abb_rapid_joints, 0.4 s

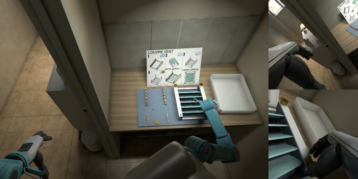R joints -29 32 59 122 16 -104 68, 161 -644 94, 0 0 -100, -22 -98 0, 34, tips 15 22 124, 21 71 125, 4 72 126. L joints 125 37 -47 80 96 -115 19, 434 217 578, 0 0 -100, -82 57 0, 96, tips 15 12 123, 21 -106 124, 4 -106 125. Torso joints 294. Base. Camera 73 108 1216, 43 -38 -82, -71 -70 -4
T_ROB_R: MoveAbsJ [-29.3,31.9,59.4,122.2,15.8,-103.7,68.3], vmax, fine, tool0;
T_ROB_R: g_MoveTo 34.5;
T_ROB_R: Set_thumb [14.8,22.0,124.3];
T_ROB_R: Set_index [21.5,71.3,125.3];
T_ROB_R: Set_middle [3.6,71.7,125.6];
T_ROB_L: MoveAbsJ [125.4,36.7,-47.0,80.4,95.5,-115.1,18.5], vmax, fine, tool0;
T_ROB_L: g_MoveTo 96.0;
T_ROB_L: Set_thumb [15.2,12.0,123.1];
T_ROB_L: Set_index [21.2,-105.7,124.2];
T_ROB_L: Set_middle [4.1,-106.2,125.3];
Set_torso [294.2];
Set_base [0.0,0.0,0.0];

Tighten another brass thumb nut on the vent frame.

T_ROB_R: MoveAbsJ [-28.9,33.8,62.4,123.8,17.7,-107.6,67.0], vmax, fine, tool0;
T_ROB_R: g_MoveTo 34.3;
T_ROB_R: Set_thumb [14.7,21.7,124.2];
T_ROB_R: Set_index [21.3,70.9,126.0];
T_ROB_R: Set_middle [3.6,71.6,125.6];
Set_base [0.0,0.1,0.0];
